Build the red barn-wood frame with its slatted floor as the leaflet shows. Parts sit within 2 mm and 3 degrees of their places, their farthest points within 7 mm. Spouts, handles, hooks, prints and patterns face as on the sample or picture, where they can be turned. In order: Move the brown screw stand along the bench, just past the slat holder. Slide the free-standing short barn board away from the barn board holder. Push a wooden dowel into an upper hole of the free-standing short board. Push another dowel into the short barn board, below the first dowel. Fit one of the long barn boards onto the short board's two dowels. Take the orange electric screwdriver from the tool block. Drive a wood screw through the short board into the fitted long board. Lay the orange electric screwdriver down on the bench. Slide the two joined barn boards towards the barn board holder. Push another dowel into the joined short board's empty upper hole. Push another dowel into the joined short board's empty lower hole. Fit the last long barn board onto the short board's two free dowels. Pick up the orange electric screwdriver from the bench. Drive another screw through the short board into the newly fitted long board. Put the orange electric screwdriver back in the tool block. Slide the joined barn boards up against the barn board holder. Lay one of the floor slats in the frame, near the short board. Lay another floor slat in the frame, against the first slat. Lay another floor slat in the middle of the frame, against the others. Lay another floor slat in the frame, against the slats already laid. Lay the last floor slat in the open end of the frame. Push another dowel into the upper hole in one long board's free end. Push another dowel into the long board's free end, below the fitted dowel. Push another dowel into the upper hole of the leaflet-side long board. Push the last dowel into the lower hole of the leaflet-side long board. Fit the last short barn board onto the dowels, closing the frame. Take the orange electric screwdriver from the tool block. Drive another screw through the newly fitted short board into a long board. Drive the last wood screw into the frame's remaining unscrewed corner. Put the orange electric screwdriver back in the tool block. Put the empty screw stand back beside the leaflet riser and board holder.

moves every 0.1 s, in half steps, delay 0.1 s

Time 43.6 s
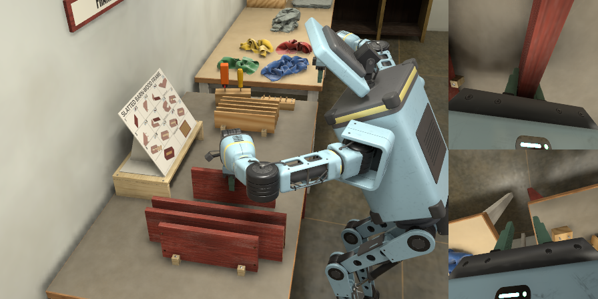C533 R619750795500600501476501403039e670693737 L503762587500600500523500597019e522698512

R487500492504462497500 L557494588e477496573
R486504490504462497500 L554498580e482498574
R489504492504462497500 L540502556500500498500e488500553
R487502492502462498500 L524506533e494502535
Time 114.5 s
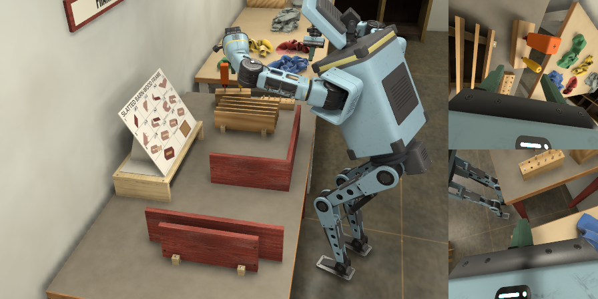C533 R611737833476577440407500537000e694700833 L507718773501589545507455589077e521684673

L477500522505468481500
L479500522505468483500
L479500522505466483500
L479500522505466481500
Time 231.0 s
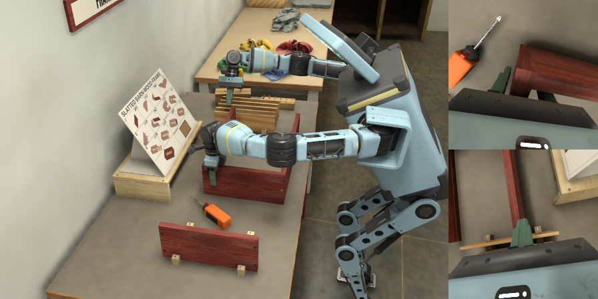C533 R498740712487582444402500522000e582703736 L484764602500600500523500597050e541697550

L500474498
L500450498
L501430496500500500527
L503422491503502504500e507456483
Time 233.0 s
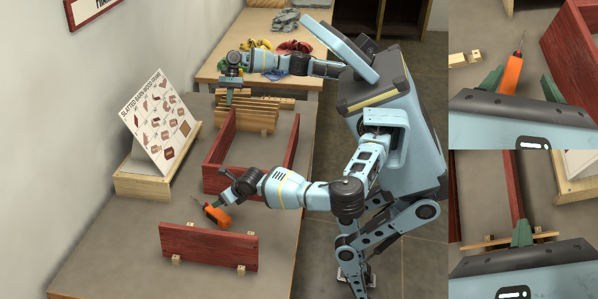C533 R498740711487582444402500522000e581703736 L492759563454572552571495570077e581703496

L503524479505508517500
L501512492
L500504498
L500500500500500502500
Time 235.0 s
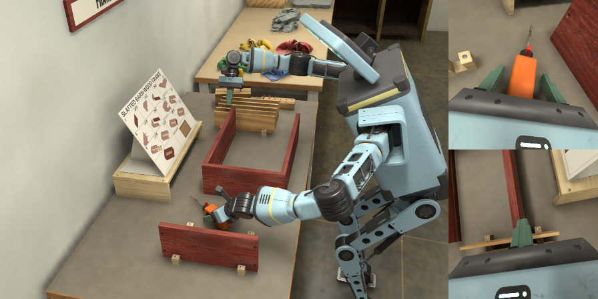C533 R498740711487582444402500522000e581703735 L483777566449564557575500566077e573709501

hold
L500500500
L500500500500500498460
L500500500500500498460
L500500500500500500460
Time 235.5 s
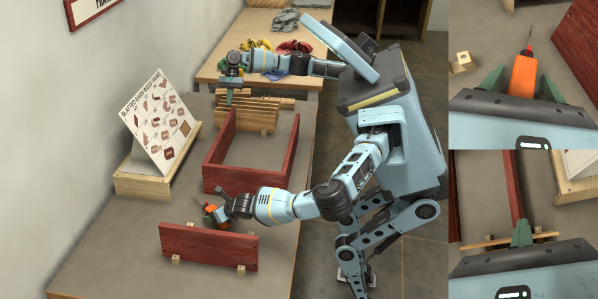C533 R498740711487582444402500522000e581703735 L482777566450565557575500566073e573710501

L500500500500500500460
L500500500500500500460
L500500500500500500490
L500500500500500500490
L500500500500500500490
hold
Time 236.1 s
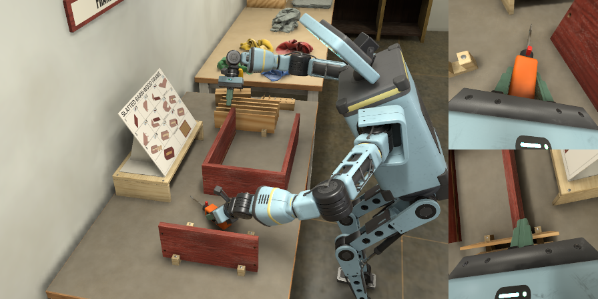C533 R498740711487582444402500522000e581703735 L482777566450565557575500566042e573710501

hold
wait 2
R515492495 L500496500
R531486489e532500546 L500488500
R537482490e536500547 L500474500
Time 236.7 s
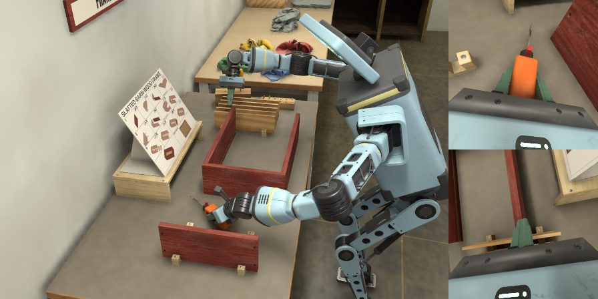C533 R500739711487582444402500522000e583703737 L482777566450565557575499566042e573709501

R537484488e533500539 L500460502
R523490492 L502446502
L502436500
L500424500
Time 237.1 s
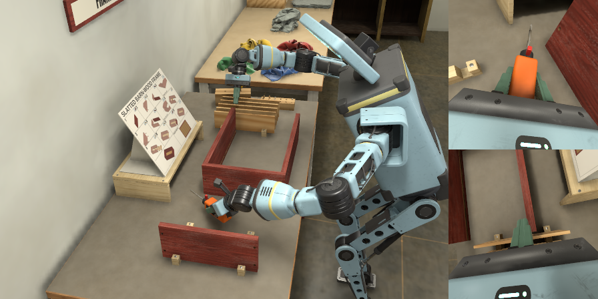C533 R506736709487582445403500522000e589703746 L483767567450565557575500566042e574706500

L500414500
L500406500
L500406502
L502418502
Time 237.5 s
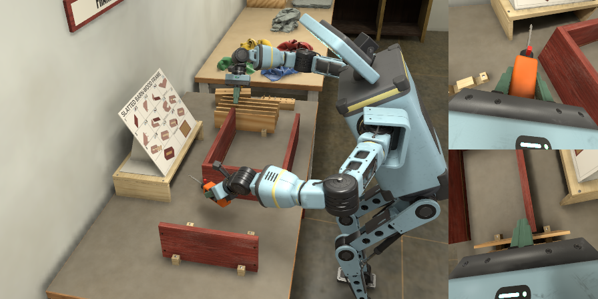C533 R506736709487582444402500522000e589703746 L483748567450565557575500566042e577702498

L500430500
L500452500502500502500
L500472500e502488498
L500486500
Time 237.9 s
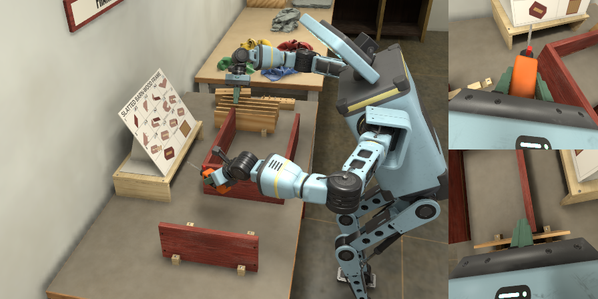C533 R506736709487582444402500522000e589703746 L483736566449564557575500566042e578699497

L500494502500500500500
hold
hold
hold
B500499494
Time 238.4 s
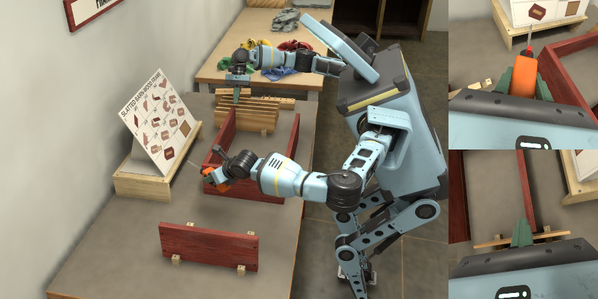C533 R506736709487582444402500522000e589703746 L483735567449564557575500566042e578698497

B500496484
B500493472
B500491461
B500489451
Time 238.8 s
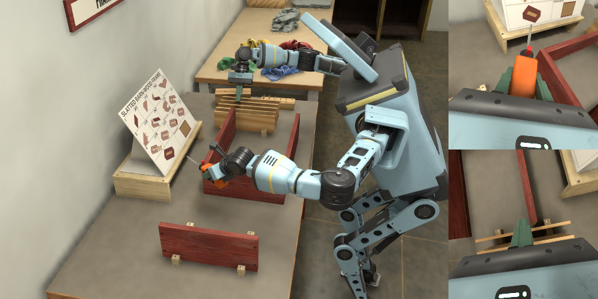C533 R510736716485582445404500526000e595703750 L480735576452564560578500563042e573698502

B500487443
B500485435
B500483429
B500482426
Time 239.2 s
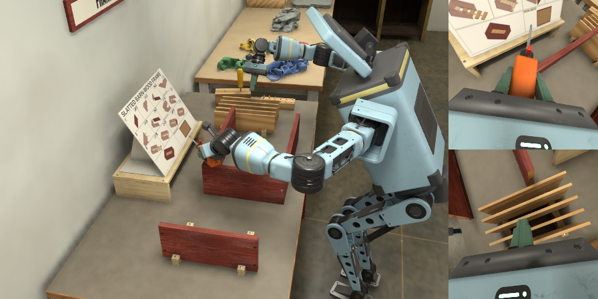C533 R529736745476582448409500542000e619703764 L476735611463564567587500549042e555698523

B499482425
B499482423
B499482424
B500483427
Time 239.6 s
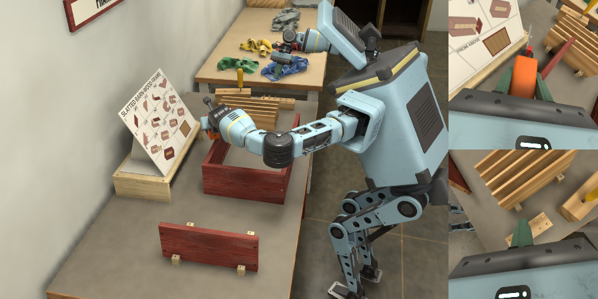C533 R563736778464582455422500562000e654703776 L480735661479564574596500527042e536698556

B500484432
R500500498 B500486439
B500488448
B500490457
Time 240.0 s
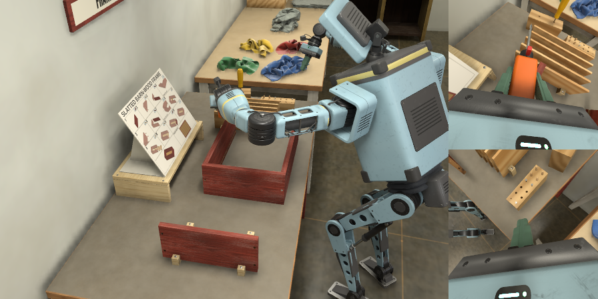C533 R599736801456582464436500577000e687703779 L494735703495565576600500507042e527698589

B500492467
B500495478
B500498489
hold
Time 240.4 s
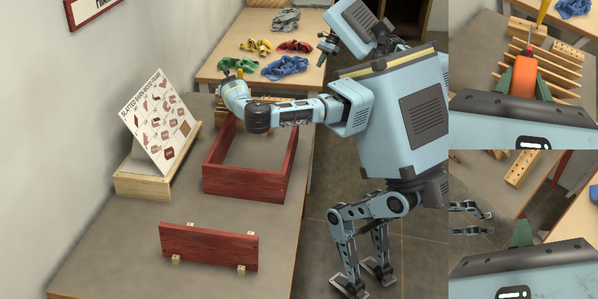C533 R619736809452582468445500583000e705703778 L504735723503565576600500496042e524698606

hold
hold
hold
L505498503501502504500
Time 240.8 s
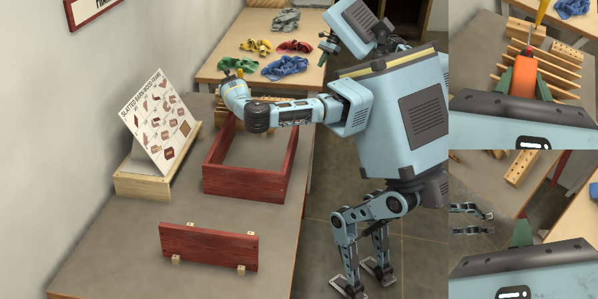C533 R619736809452582469445500584000e705703778 L504735723503564576600500496042e524698607

L509498505499504508500
L518496511498508514500
L527496518497512521500
L536496523496516527500
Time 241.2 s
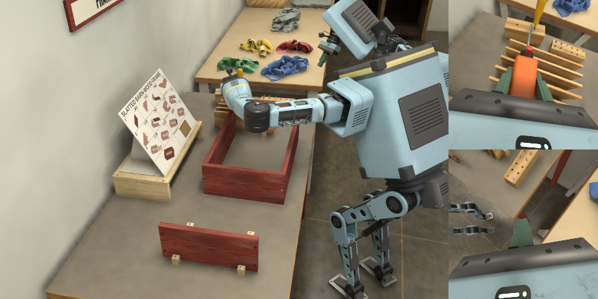C533 R620736809452582469445500584000e705703778 L506735725502565576600506492042e524698608

L538494524495516531500
L541494526493518532500
L540496524493518532500
L541496526493520532500
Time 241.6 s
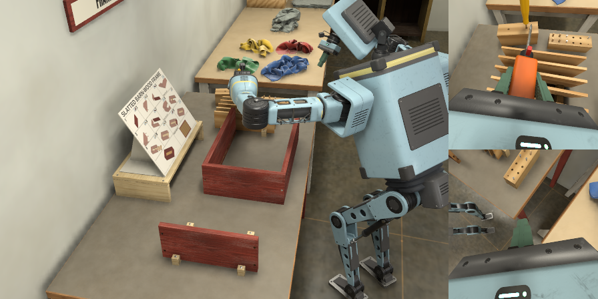C533 R620736809452582469445500584000e705703778 L514734730497568574594527479042e523697612

L539494526493520530500
L541494526493520530500e495486533
L540494524493520532500e498484535
L540494524491520530500e498486539
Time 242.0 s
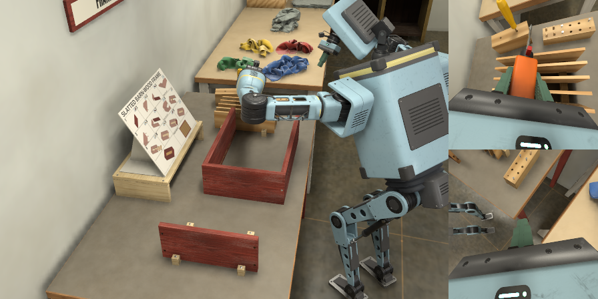C533 R620736809452582469445500584000e705703778 L523733736491570571581547464042e522694619

L541496526491520530500e499486543
L541496526491520530500e501482544
L541494526491520530500
L540494524488520528500
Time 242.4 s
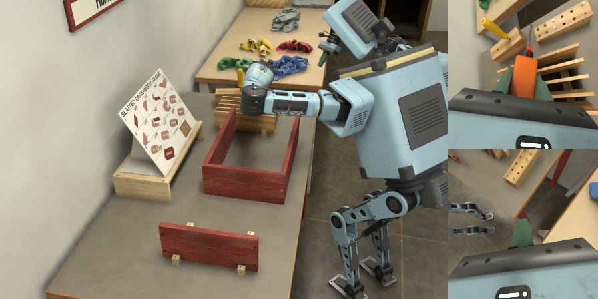C533 R620736809452582469445500584000e705703778 L532733741485572568561561449042e522691628

L541494526488520528500
L541494526488520528500
L541496526488522528500
L540496524486522529500
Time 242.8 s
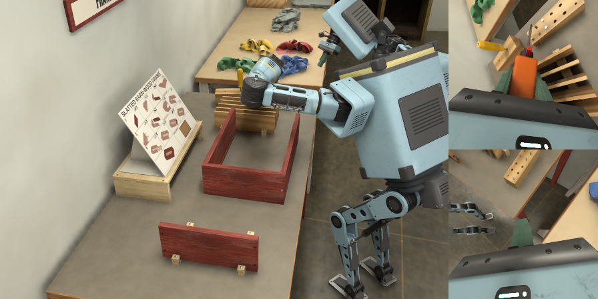C533 R620736809452582469445500584000e705703778 L540732747480574565538567436042e523687639

L540496524486520529500e517470554
L541494526486522529500
L541494526486522527500
L540494524486520525500
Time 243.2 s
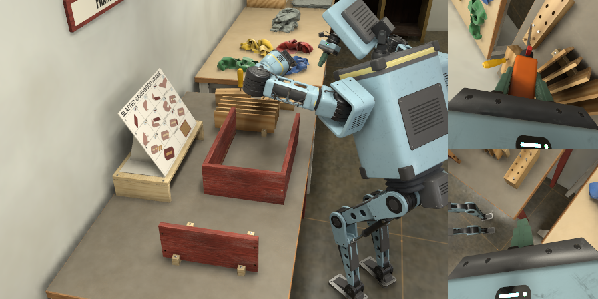C533 R620736809452582469445500584000e705703778 L549731752474575561511565425042e527682651

L540494524486522527500
L540494524484522527500
L541494526484522525500
L541494526484522525500
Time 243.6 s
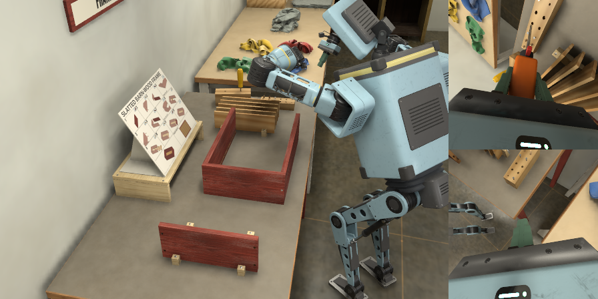C533 R620736809452582469445500584000e705703778 L558730757468576557485556418042e533677662

L540496524482522525500e541470550
L540494524482522525500
L540492524483522523500
L542494524481522523500
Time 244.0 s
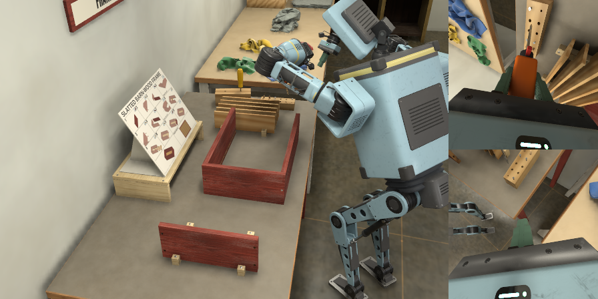C533 R620736809452582469445500584000e705703778 L566730762463576553465542416042e541672673

L540494524481522523500
L541494526481522523500
L540494524481522521500
L538494520481520519500
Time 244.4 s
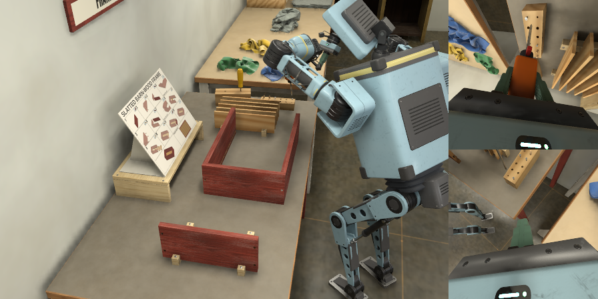C533 R620736809452582469445500584000e705703778 L576729768458577548443519420042e551668683

L529496518484516517500
L520496513490512512500
L513496508495506507500
L507498503498502502500
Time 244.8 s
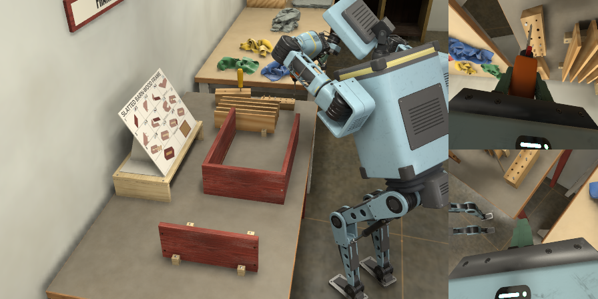C533 R620736809452582469445500584000e705703778 L582728772454577545432502427042e559667689

hold
hold
hold
L501500504
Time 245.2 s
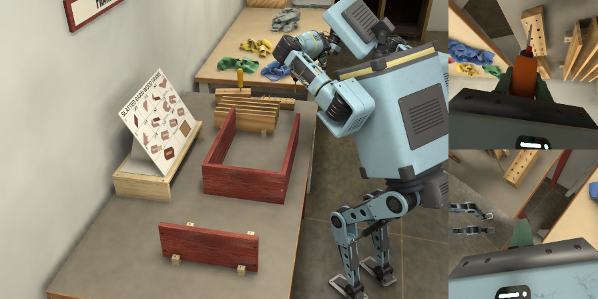C533 R620736809452582469445500584000e705703778 L583728773454577545431500428042e560667690

L499504508
L497510517
L496514523
L499512518
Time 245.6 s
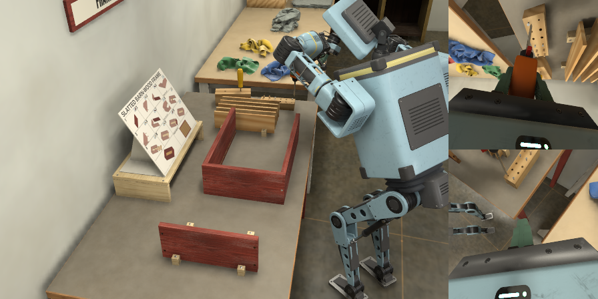C533 R620736809452582469445500584000e705703778 L583730776454577544431500427042e561669691

L500506512
L499502506
L498502502
L498504502498502500500
